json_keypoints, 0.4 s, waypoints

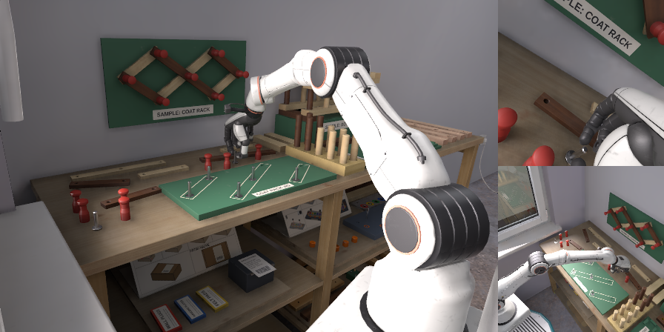R 796 -386 22, 0 0 -100, 92 -39 0, 10, tips 24 44 154, 25 90 157, 9 62 105, -14 57 94, -30 55 84. Base. Camera -38 579 444, 59 -74 -34, -77 -63 3
{"arm": {"points": [795.3, -385.7, 142.4, 781.5, -379.8, 22.4, 809.5, -391.8, 22.5], "thumb": [24.0, 43.9, 154.4], "index": [25.1, 89.5, 157.1], "middle": [8.6, 61.9, 105.4], "ring": [-14.0, 56.9, 94.0], "little": [-30.3, 55.5, 84.4]}, "base": [0.0, 0.0, 0.000]}

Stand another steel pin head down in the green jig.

{"arm": {"points": [795.3, -385.9, 141.1, 785.3, -381.7, 21.1, 805.7, -390.4, 21.1], "thumb": [23.9, 48.9, 154.4], "index": [25.1, 82.5, 156.3], "middle": [8.5, 62.1, 105.8], "ring": [-14.1, 56.9, 93.2], "little": [-30.0, 55.5, 84.5]}}
